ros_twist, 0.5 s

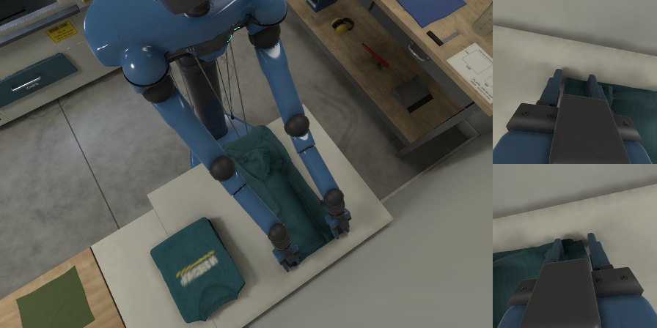R 840 -98 23, 64 0 -77, 1 -100 0, 46. L 842 163 23, 64 0 -77, 0 -100 0, 46. Base. Camera 685 -229 1243, -26 16 -95, 52 85 0

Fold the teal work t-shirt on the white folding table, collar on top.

right_twist: {linear: {x: 0.001, y: 0.000, z: 0.000}, angular: {x: 0.01, y: 0.00, z: 0.00}}
right_gripper: {position: 0.006}
left_twist: {linear: {x: 0.000, y: 0.000, z: -0.003}, angular: {x: 0.00, y: 0.00, z: 0.00}}
left_gripper: {position: 0.006}
cmd_vel: {linear: {x: 0.000, y: 0.000}, angular: {z: 0.000}}
